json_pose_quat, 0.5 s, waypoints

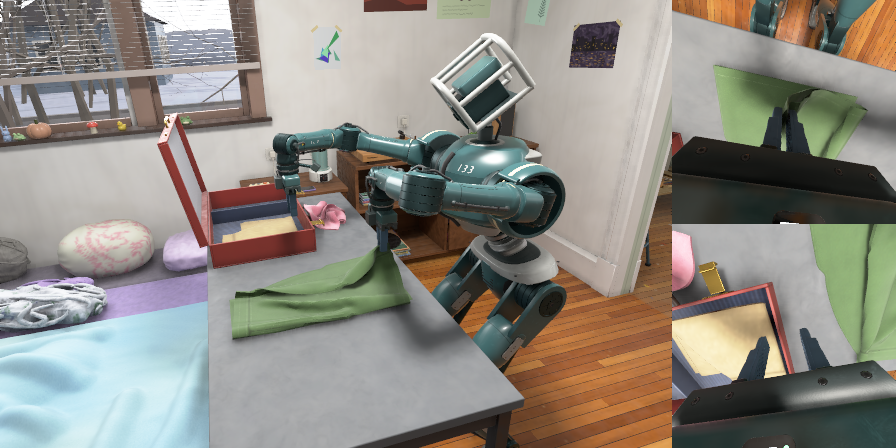R 539 -239 169, -1 -1 -100, 0 100 -1, 44. L 319 -31 97, 0 1 -100, 1 100 1, 8. Base. Camera 733 1015 666, -24 -88 -40, -96 28 -5
{"right": {"position": [0.539, -0.239, 0.169], "rotation": [0.004, 0.001, -1.000, 0.003], "gripper": 0.044}, "left": {"position": [0.319, -0.031, 0.097], "rotation": [0.000, 0.004, 1.000, 0.005], "gripper": 0.008}, "base": [0.000, 0.000, 0.000]}

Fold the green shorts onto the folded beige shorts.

{"left": {"position": [0.317, -0.072, 0.059], "rotation": [0.001, 0.004, 1.000, 0.003], "gripper": 0.004}}
